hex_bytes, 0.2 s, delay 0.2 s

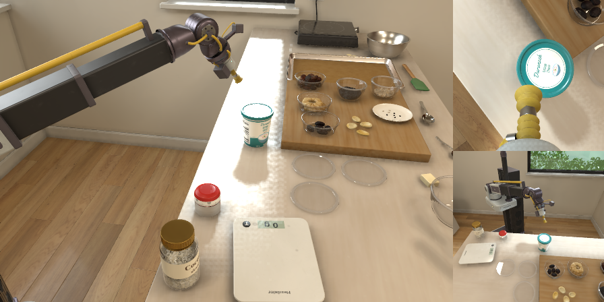R 35 426 992, 50 81 30, 79 -29 -54, 40. Camera 629, 0 56 83, 100 0 0

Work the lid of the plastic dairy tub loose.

7C98958C88A46CC82D000
